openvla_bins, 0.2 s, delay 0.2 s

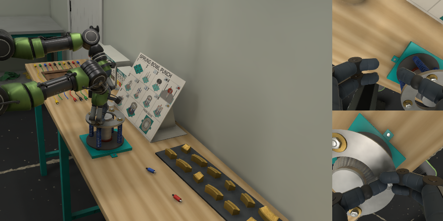R -253 48 1326, -9 90 43, -21 40 -89, 0, tips 0 -9 127, 12 -2 126, -12 12 131. L -280 -74 1500, -9 89 44, 80 33 -51, 24, tips 0 21 129, 12 -20 131, -12 -19 130. Base. Camera 783, 9 -89 -44

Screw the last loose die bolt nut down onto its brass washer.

128 128 128 128 130 129 0 128 128 129 128 128 128 128 127 127 128 128 128 128 128 128 49 128 128 128 128 128 128 128 128 128 128 128 128
